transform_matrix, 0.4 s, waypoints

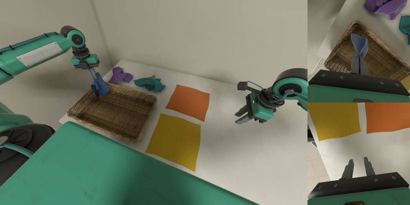R 490 -223 201, 0 11 -99, 100 0 0, 31. L 466 535 215, -1 -1 -100, 50 -87 0, 2. Base. Head 22 52. Camera 124 29 623, 57 23 -79, 38 -93 0
right matrix: -0.002 1.000 0.003 0.490 0.994 0.001 0.109 -0.223 0.109 0.003 -0.994 0.201; gripper: 0.031
left matrix: 0.868 0.497 -0.006 0.466 0.496 -0.868 -0.006 0.535 -0.009 0.002 -1.000 0.215; gripper: 0.002
base: 0.000 0.000 0.000
head: 0.385 0.906

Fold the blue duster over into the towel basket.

right matrix: -0.002 1.000 0.003 0.489 0.994 0.001 0.110 -0.223 0.110 0.004 -0.994 0.201
left matrix: 0.972 0.236 -0.002 0.469 0.236 -0.972 -0.004 0.552 -0.003 0.003 -1.000 0.204; gripper: 0.000
